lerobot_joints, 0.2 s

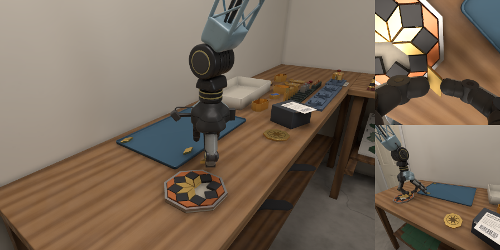R joints -31 48 -27 113 42 28 46, 652 89 58, 2 -3 -100, 31 -95 4, 13, tips 0 -22 158, 30 114 166, 0 14 160, -30 114 166. Torso joints 577. Camera 515 715 445, 28 -87 -41, -96 -30 -2
{"j1.pos": -31.5, "j2.pos": 48.3, "j3.pos": -27.5, "j4.pos": 113.3, "j5.pos": 41.9, "j6.pos": 27.6, "j7.pos": 46.3, "grip.pos": 8, "thumb_x.pos": 0.0, "thumb_y.pos": -22.5, "thumb_z.pos": 158.5, "index_x.pos": 30.3, "index_y.pos": 113.9, "index_z.pos": 165.6, "middle_x.pos": 0.0, "middle_y.pos": 13.7, "middle_z.pos": 160.4, "ring_x.pos": -30.3, "ring_y.pos": 113.9, "ring_z.pos": 165.5, "t1.pos": 577.2}

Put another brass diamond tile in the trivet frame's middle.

{"j1.pos": -33.3, "j2.pos": 49.6, "j3.pos": -25.2, "j4.pos": 111.9, "j5.pos": 40.7, "j6.pos": 26.5, "j7.pos": 47.1, "grip.pos": 0, "thumb_x.pos": 0.0, "thumb_y.pos": -20.6, "thumb_z.pos": 157.5, "index_x.pos": 30.3, "index_y.pos": 113.8, "index_z.pos": 165.7, "middle_x.pos": 0.0, "middle_y.pos": 10.3, "middle_z.pos": 158.6, "ring_x.pos": -30.3, "ring_y.pos": 113.9, "ring_z.pos": 165.1, "t1.pos": 577.8}
